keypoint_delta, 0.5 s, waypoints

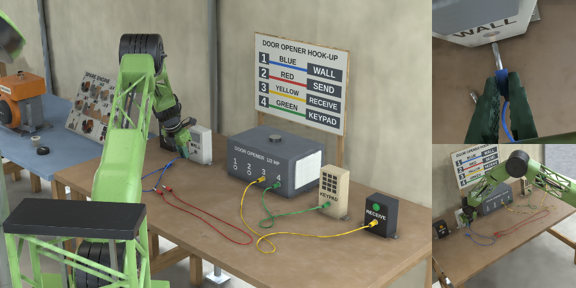R -137 1042 2429, 26 93 26, 70 0 -72, 12. Base. Camera 1880, -1 38 93, 100 2 0

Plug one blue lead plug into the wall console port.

R502500503510499493493499510 B500500500
